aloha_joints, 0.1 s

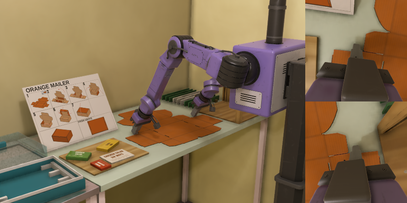R joints 85 44 59 89 33 48 -113, 615 -263 838, 54 -5 -84, -10 -100 0, 0. L joints 106 -12 0 76 14 4 -9, 653 153 838, 54 -5 -84, -9 -100 0, 0. Torso joints 826. Base. Camera -693 1465 1554, 65 -70 -29, -73 -69 1
[1.842, -0.208, 0.000, 1.321, 0.248, 0.065, -0.162, 0.00, 1.478, 0.773, 1.029, 1.545, 0.583, 0.830, -1.964, 0.00, 0.826, 0.000, 0.000, 0.000]

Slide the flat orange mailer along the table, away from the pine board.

[1.916, -0.185, 0.048, 1.516, 0.255, 0.198, -0.241, 0.00, 1.483, 0.833, 1.012, 1.672, 0.497, 0.874, -1.925, 0.00, 0.826, 0.000, 0.000, 0.001]
